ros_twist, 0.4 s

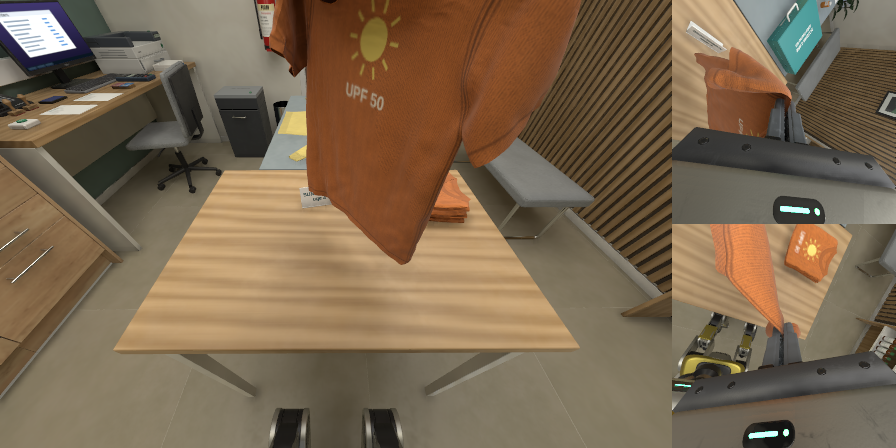R 357 -127 479, 28 -14 -95, 56 -78 28, 3. L 566 39 478, 53 -46 -71, 40 -60 69, 3. Base. Head 0 46. Camera 121 0 453, 70 0 -72, 0 -100 0

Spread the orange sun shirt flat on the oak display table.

right_twist: {linear: {x: -0.033, y: 0.007, z: -0.036}, angular: {x: 0.18, y: 0.16, z: -0.46}}
right_gripper: {position: 0.000}
left_twist: {linear: {x: 0.034, y: -0.103, z: -0.038}, angular: {x: 0.04, y: -0.06, z: -0.45}}
left_gripper: {position: 0.000}
cmd_vel: {linear: {x: 0.000, y: 0.000}, angular: {z: 0.000}}
head: {pan: 0.00, tilt: 0.00}
